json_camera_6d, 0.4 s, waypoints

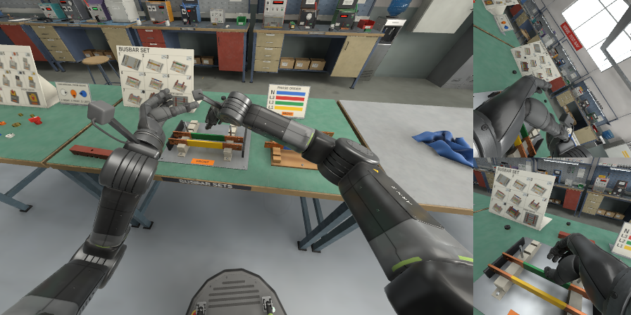R -111 -132 616, -51 46 73, 3 -84 55, 17, tips 15 31 124, 21 63 126, 4 63 126, -13 64 122, -28 66 109. L -148 -151 409, 62 -63 47, 78 43 -46, 96, tips 15 12 123, 21 -106 124, 4 -106 125, -13 -107 122, -28 -104 102. Base. Camera 479, 1 -68 -74
{"right": {"position": [-0.111, -0.132, 0.616], "rotation": [-0.858, -0.305, -0.414, 0.033, -0.836, 0.548], "gripper": 0.017, "thumb": [0.015, 0.031, 0.124], "index": [0.021, 0.063, 0.126], "middle": [0.004, 0.063, 0.126], "ring": [-0.013, 0.064, 0.122], "little": [-0.028, 0.066, 0.109]}, "left": {"position": [-0.148, -0.151, 0.409], "rotation": [-0.089, -0.652, -0.753, 0.779, 0.425, -0.461], "gripper": 0.096, "thumb": [0.015, 0.012, 0.123], "index": [0.021, -0.106, 0.124], "middle": [0.004, -0.106, 0.125], "ring": [-0.013, -0.107, 0.122], "little": [-0.028, -0.104, 0.102]}, "base": [0.000, 0.000, 0.000]}

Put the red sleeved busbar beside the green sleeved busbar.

{"right": {"position": [0.049, -0.163, 0.612], "rotation": [-0.860, -0.338, -0.381, 0.069, -0.819, 0.570], "gripper": 0.017, "thumb": [0.015, 0.030, 0.124], "index": [0.021, 0.063, 0.126], "middle": [0.004, 0.063, 0.126], "ring": [-0.013, 0.063, 0.122], "little": [-0.028, 0.066, 0.109]}, "left": {"position": [-0.148, -0.151, 0.409], "rotation": [-0.088, -0.652, -0.753, 0.779, 0.426, -0.460], "gripper": 0.096, "thumb": [0.015, 0.012, 0.123], "index": [0.021, -0.106, 0.124], "middle": [0.004, -0.106, 0.125], "ring": [-0.013, -0.107, 0.122], "little": [-0.028, -0.104, 0.102]}, "base": [0.000, 0.000, 0.000]}
